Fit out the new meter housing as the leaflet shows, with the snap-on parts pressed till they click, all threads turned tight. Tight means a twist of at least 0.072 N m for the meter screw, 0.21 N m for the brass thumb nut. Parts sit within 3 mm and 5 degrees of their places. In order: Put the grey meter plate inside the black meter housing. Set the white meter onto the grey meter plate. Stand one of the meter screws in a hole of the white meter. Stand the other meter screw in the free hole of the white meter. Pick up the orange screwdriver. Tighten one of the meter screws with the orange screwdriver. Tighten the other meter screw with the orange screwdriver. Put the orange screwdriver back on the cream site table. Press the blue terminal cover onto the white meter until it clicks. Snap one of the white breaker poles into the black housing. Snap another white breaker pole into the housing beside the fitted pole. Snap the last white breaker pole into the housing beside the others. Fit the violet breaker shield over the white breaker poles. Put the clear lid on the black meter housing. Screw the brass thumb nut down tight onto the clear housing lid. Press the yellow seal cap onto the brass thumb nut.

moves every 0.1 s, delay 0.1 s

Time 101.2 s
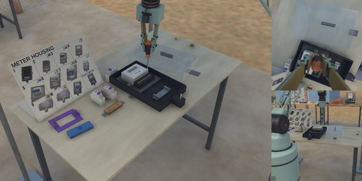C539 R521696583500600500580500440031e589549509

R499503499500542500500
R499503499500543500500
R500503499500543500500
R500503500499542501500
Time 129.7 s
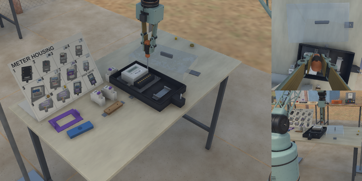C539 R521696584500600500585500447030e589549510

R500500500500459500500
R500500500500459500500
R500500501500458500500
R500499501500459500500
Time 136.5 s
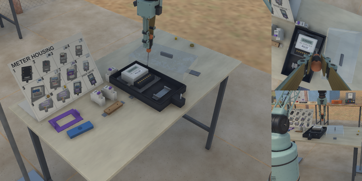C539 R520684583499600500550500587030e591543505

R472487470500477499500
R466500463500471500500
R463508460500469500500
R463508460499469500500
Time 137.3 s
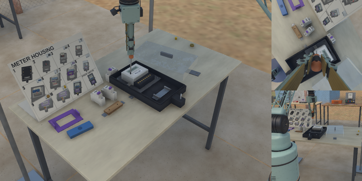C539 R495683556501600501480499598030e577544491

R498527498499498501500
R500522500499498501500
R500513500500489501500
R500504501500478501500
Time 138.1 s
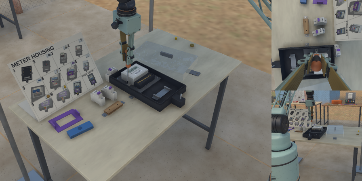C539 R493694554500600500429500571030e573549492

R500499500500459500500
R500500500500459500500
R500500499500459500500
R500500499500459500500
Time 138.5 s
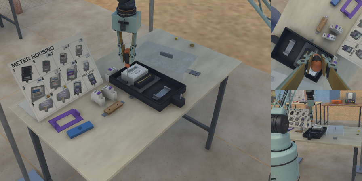C539 R493694554500600500403500526030e573549493

R500500500500458500500
R500500500500458500500
R500500500500459500500
R500499499501459500500
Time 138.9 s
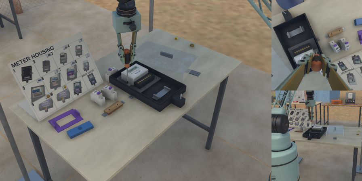C539 R493694554500600499409500458030e573549493

R500499499501459500500
R500499499500458500500
R500500500500458500500
R500500500500459500500
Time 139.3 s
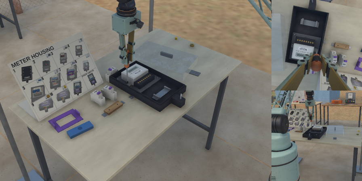C539 R493694553500600500450500414030e573548492

R500500500500459500500
R500500500500458500500
R501500500500459500500
R501499500500459500500
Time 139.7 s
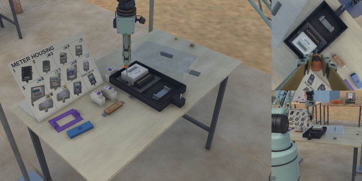C539 R493694553500600500509500400030e573548492

R500499500500459500500
R500500500500459500500
R501500500500458500500
R501500500500458500500
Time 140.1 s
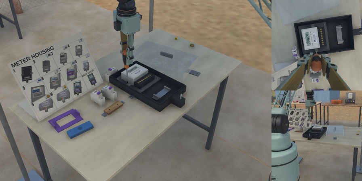C539 R493694553500600500564500423030e573548492

R500500500500459500500
R500500500500459500500
R500500501500459500500
R500499501500458500500
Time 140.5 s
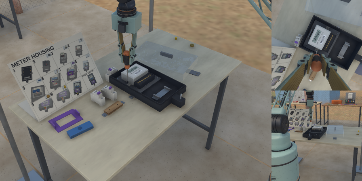C539 R493694553500600500594500466030e573548492

R500500500500458500500
R500500500500459501500
R500500500500459501500
R501499501500463500500
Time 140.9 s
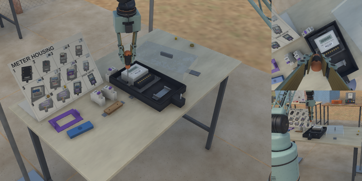C539 R493694554500600500594500534030e574548492

R500499501500470500500
R500499500500482500500
R500500500500493500500
hold
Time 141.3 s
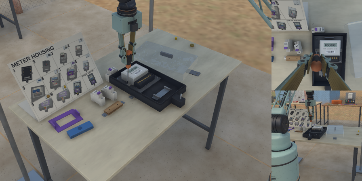C539 R493694554500600500576500565030e574548492

hold
R500503500500499500500
R500505499
R500507500
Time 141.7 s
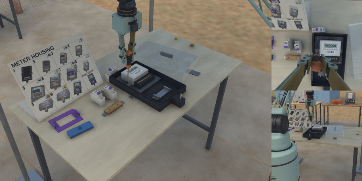C539 R493695554500600500574500567030e573549493

R500505500500502500500
R499503500500511500500
R500502500500521500500
R500502500500532500500
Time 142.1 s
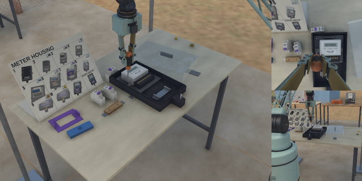C539 R493696554500600500584500554030e573549493

R500503500500538500500
R500503499500541500500
R500503499500542500500
R500503499500542500500
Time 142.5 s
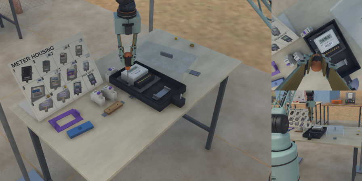C539 R493696554500600500600500508030e573549493

R499502500500542500500
R499502500500542500500
R500502500500542500500
R500502500500542500500
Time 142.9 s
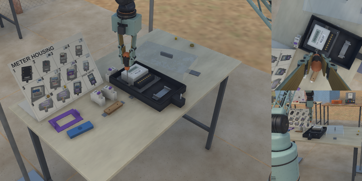C539 R493696553500600500582500442030e573549493

R500502500500542500500
R499502500500542500500
R499502500500542500500
R499502500500542500500
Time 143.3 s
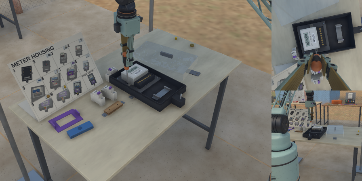C539 R493696553500600500533500406030e573549493

R500502500500542500500
R500502500500542500500
R500502500500542500500
R500502500500542500500
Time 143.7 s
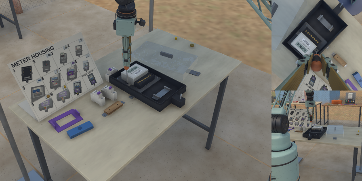C539 R493696553500600500473500404030e573549493

R500502500500542500500
R500502501500542500500
R499502501500542500500
R500502500500541500500
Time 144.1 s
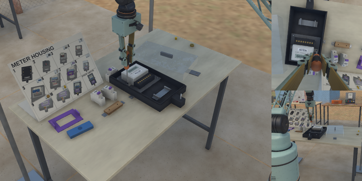C539 R493696554500600500423500437030e573550493

R500502500500542500500
R500502500500542500500
R500502501500542500500
R500502500500542500500
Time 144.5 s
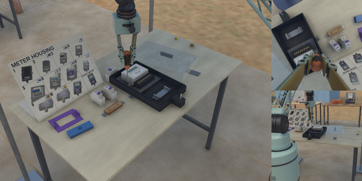C539 R493696554500600500401500485030e573550493

R500502500500542500500
R500502500500542500500
R500502500500542500500
R500502500500542500500
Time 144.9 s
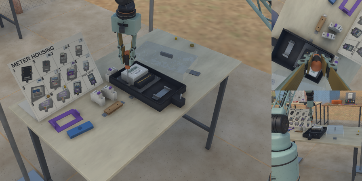C539 R493696554500600500414500551030e572550493

R500502500500541500500
R500502500500535500500
R501502500500528501500
R501502500500516501500
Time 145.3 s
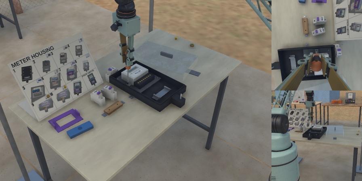C539 R493696554500600500451500587030e573550493

hold
hold
R499499500
R500496500500499500500
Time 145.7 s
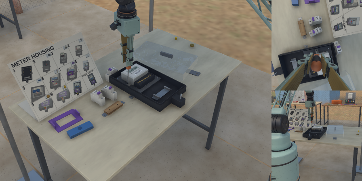C539 R493696554500600500455500589030e573549493

R500496500500490500500
R500497500500479500500
R499500500500468500500
R499500500500462500500
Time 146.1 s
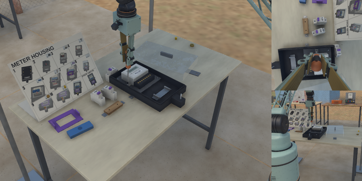C539 R493695554500600500437500578030e573549493

R500500500500459500500
R500499500500459500500
R500499500500459500500
R500500499500459500500
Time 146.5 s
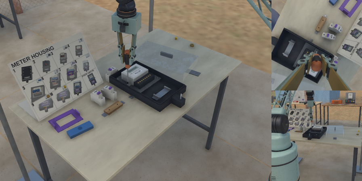C539 R493695554500600500402500522030e573549493

R500500499500459500500
R500500500500459500500
R500499500500459500500
R500500500500459500500
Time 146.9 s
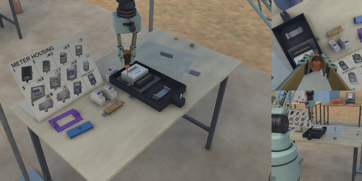C539 R493695554500600500408500462030e573549493

R500500499500459500500
R500500500501458500500
R500500500501458500500
R500499499500459500500
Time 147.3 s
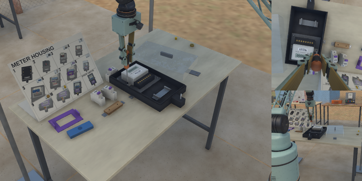C539 R493695554500600500447500415030e573549492

R500499499500459500500
R500500500500458500500
R501500500500458500500
R501500500500459500500
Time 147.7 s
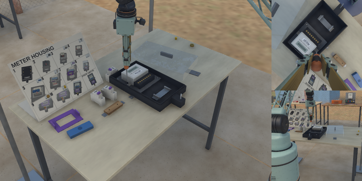C539 R493695553500600500505500400030e573549492

R500499500500459500500
R500499500500459500500
R500500500500459500500
R501500500500459500500
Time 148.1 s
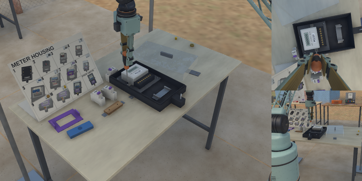C539 R493695553500600500555500416030e573549492

R501500500500458500500
R500500501500458500500
R500500501500459500500
R500500500500459500500
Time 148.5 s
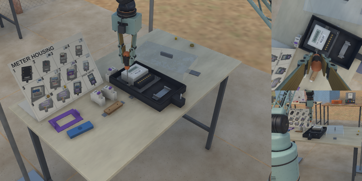C539 R493695554500600500596500470030e573549493

R500500500500459500500
R500499500500459500500
R500500500500458500500
R500500500500459501500
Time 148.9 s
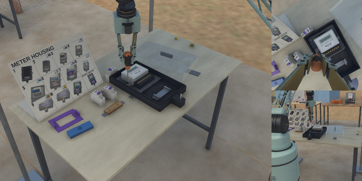C539 R493695554500600500595500531030e573549493

R500500500500465501500
R500500501500473500500
R500503501500484500500
R500506500500496500500
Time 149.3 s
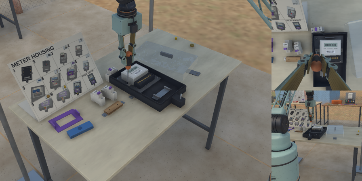C539 R493695554500600500576500565030e573549493

R500505500500510500500
R500504499500522500500
R500504500500532500500
R500503499500539500500
